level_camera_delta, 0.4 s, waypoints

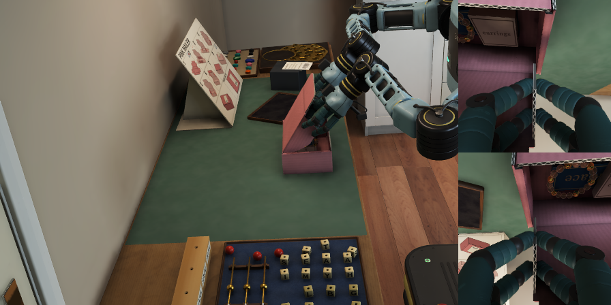R 157 706 1630, -72 69 8, -14 -2 -99, 0, tips 19 -6 130, 19 7 130, -19 6 131, -19 -6 130. L 139 704 1440, -72 69 5, -5 2 -100, 0, tips 18 6 130, 19 -6 131, -19 -7 131, -19 6 130. Base. Camera 1640, -5 46 88, 99 11 0

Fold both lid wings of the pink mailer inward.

R510519499501500525500t500525483i500463470m500462469r500536470 L509520500503500525500t500473482i500538469m500538470r500465471
